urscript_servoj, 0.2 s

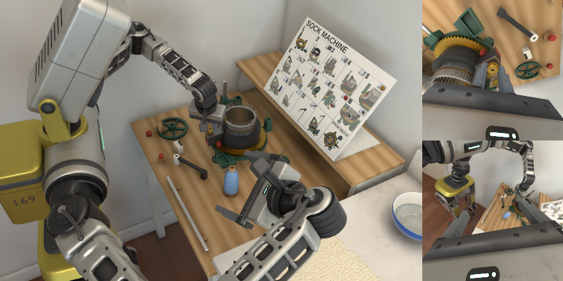R joints 108 69 -87 90 -21 99 -107, 356 -239 469, -34 81 -48, 66 57 49, 110. L joints 91 50 -104 110 73 -84 -63, 441 247 165, 15 21 -97, -81 58 0, 24. Torso joints 478. Base. Camera 170 -702 1061, 20 69 -69, 96 -28 0
servoj([1.8788, 1.2029, -1.5143, 1.5750, -0.3601, 1.7342, -1.8598]) # right
rq_move(0) # right
servoj([1.5940, 0.8740, -1.8190, 1.9276, 1.2667, -1.4682, -1.0931]) # left
rq_move(200) # left
set_torso([0.478])
set_base([0.000, 0.000, 0.0000])

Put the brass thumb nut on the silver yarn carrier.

servoj([1.5929, 0.8761, -1.8204, 1.9314, 1.2650, -1.4674, -1.0907]) # left
rq_move(165) # left
set_base([0.000, 0.000, -0.0003])
